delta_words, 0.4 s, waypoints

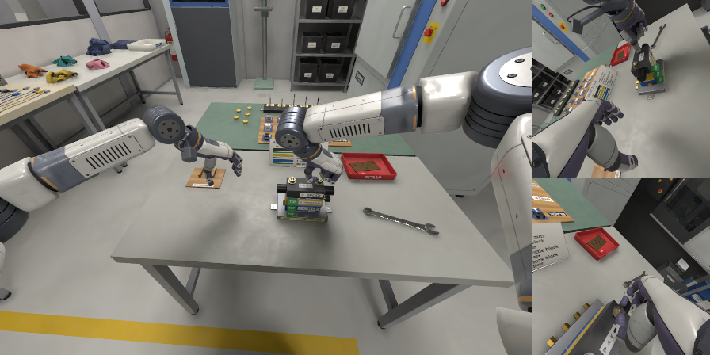R 159 411 425, 0 100 1, 99 0 17, 5, tips 16 32 106, 18 60 108, 6 45 64, -10 43 58, -22 41 52. L -125 405 439, 0 100 0, -85 1 -53, 71, tips 15 -4 125, 21 -89 126, 4 -89 126, -12 -90 122, -28 -92 108. Base. Head -2 43. Camera 534, 0 68 73, 100 0 0

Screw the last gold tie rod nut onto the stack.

R left 1 down 1 tipnear 1 cw 22 open 1t500499500i500501500m500500500r500500500l499500500 L right 1 down 1 away 1 tipaway 0 open 1t500500500i500500500m500500500r500500500l500500500 B500500500
